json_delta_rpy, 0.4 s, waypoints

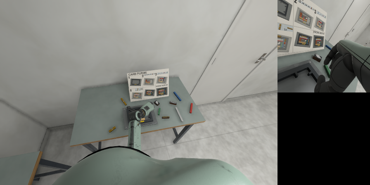R 486 -369 102, 21 -26 -94, 16 -94 30, 23, tips 22 24 130, 23 79 130, 8 53 90, -14 48 80. Base. Head -31 50. Camera 96 -40 939, 55 -34 -77, -52 -85 0

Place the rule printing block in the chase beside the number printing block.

{"arm": {"position": {"x": -15.9, "y": -36.3, "z": -4.2}, "rotation": {"roll": -6.9, "pitch": 0.6, "yaw": 14.7}, "grip": 0.11, "thumb": {"thumb_x": 0.3, "thumb_y": 7.9, "thumb_z": -0.6}, "index": {"index_x": 0.9, "index_y": -2.9, "index_z": 0.2}, "middle": {"middle_x": 0.0, "middle_y": 0.2, "middle_z": -0.6}, "ring": {"ring_x": 0.0, "ring_y": -0.5, "ring_z": -0.3}}, "base": {"forward": -0.2, "left": 0.0, "turn_left": 0.0}}
